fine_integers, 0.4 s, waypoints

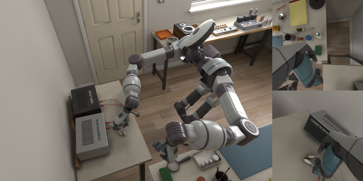R 834 177 60, -1 -1 -100, 99 12 -1, 12, tips 24 35 133, 26 80 135, 9 54 92. L 708 577 331, 34 -61 -71, 41 -59 70, 16, tips 24 -33 133, 25 -84 135, 8 -54 93. Base. Camera 944 1005 1277, -20 -68 -70, -95 32 -4
83402,17691,5981,-20819,-23511,172,1168,2428,3493,13279,2620,7958,13473,867,5445,9236,70754,57695,33124,22798,6735,2082,1584,2392,-3252,13324,2548,-8359,13529,838,-5392,9275,0,0,0

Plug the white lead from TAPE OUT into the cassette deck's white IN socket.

84643,17029,5893,-19581,-24633,-65,1170,2424,3590,13288,2575,8055,13516,872,5445,9291,70778,57596,33182,22802,6735,2080,1589,2304,-3239,13418,2540,-8419,13538,839,-5410,9233,7,-5,1
